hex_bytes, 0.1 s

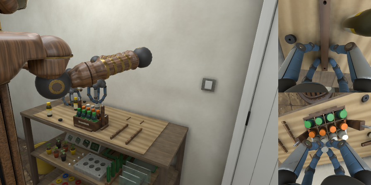R -283 472 1236, -1 100 0, -6 0 100, 19, tips 0 -18 179, 19 0 179, 0 21 179, -20 0 179. L -585 628 1550, 0 100 0, 42 0 -91, 58, tips 0 39 179, 39 0 179, 0 -38 179, -39 0 179. Base. Camera 1497, 1 30 95, 100 -5 0

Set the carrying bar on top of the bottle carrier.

7FF7FB880800800800FA5800800800800800800800800800800800800800800800800800800B45800800800800800800800800800800800800800800800
